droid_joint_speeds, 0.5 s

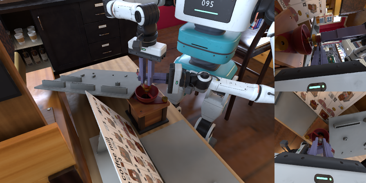R joints 89 21 -80 91 -91 100 62, 469 -66 1003, 0 0 -100, 12 -99 0, 20. L joints 32 31 -72 113 -37 -13 -13, 439 -118 980, 51 -86 0, 0 0 100, 4. Torso joints 386. Base. Camera 932 274 1455, -57 -48 -66, -63 78 -3

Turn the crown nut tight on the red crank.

[-0.02, 0.01, 0.01, 0.00, 0.00, 0.00, 1.97, 1.00, 0.00, 0.00, 0.00, 0.00, 0.00, 0.00, 0.00, 1.00, 0.000, 0.000, 0.000, 0.000]
